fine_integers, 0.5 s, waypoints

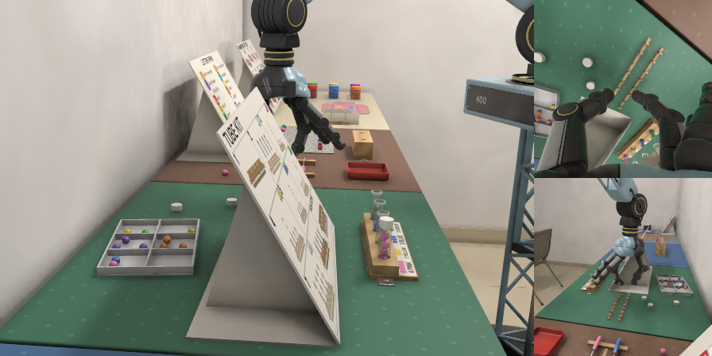R 637 -84 117, -2 0 -100, -100 -6 2, 29, tips 0 -27 176, 30 125 157, 0 25 178, -30 125 157. Base. Camera 1054 1055 402, -31 -91 -27, -95 32 1
63660,-8353,11742,22829,-21429,-197,2873,0,-2698,17559,3034,12452,15679,0,2505,17831,-3034,12482,15671,0,0,0

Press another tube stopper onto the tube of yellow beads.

71939,-5890,5931,22158,-22143,36,2933,0,-2713,17554,3034,12458,15672,0,2560,17826,-3034,12489,15663,20,0,-1
